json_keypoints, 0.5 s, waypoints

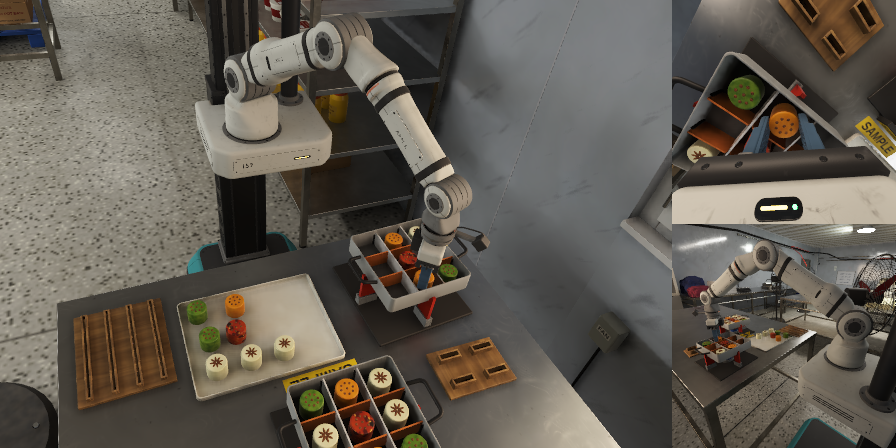R 691 222 124, 0 1 -100, 75 -67 -1, 39. Base. Camera 1299 -291 933, -67 32 -67, 36 93 8
{"arm": {"points": [690.6, 221.1, 244.0, 668.6, 242.1, 124.2, 713.0, 202.5, 123.8]}, "base": [0.0, 0.0, 0.000]}

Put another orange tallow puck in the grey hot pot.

{"arm": {"points": [689.9, 221.4, 237.4, 662.1, 247.1, 117.6, 718.2, 198.1, 117.3]}, "base": [0.1, 0.0, 0.000]}
